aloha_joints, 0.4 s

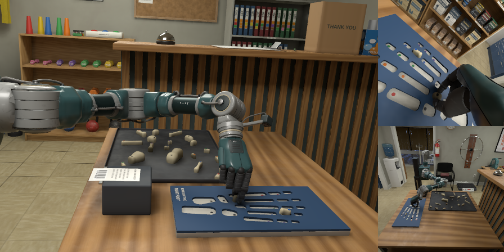R joints 82 36 88 99 -112 -72 47, 10 -639 33, 0 2 -100, -100 -2 0, 4, tips 15 34 125, 16 62 125, 7 44 66, -10 41 59, -22 40 53. Torso joints 507. Base. Camera -770 -388 413, 96 -15 -26, -14 -99 6
[1.431, 0.632, 1.541, 1.721, -1.947, -1.256, 0.820, 0.04, 0.015, 0.034, 0.125, 0.016, 0.062, 0.125, 0.007, 0.044, 0.066, -0.010, 0.041, 0.059, -0.022, 0.040, 0.053, 0.507, 0.000, 0.000, 0.000]

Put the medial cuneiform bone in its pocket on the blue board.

[1.428, 0.626, 1.541, 1.730, -1.940, -1.248, 0.823, 0.09, 0.015, 0.030, 0.125, 0.015, 0.063, 0.125, 0.007, 0.044, 0.068, -0.010, 0.041, 0.061, -0.022, 0.040, 0.054, 0.507, 0.000, 0.000, 0.000]
